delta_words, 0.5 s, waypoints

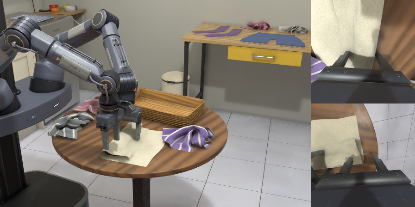R -155 649 1191, 0 100 0, -40 0 -92, 63. L -115 713 1362, 0 100 0, -93 0 36, 85. Camera 731, 0 39 92, 100 0 0

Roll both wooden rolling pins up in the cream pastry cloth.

L right 1 down 1 near 1 tipaway 0 close 6
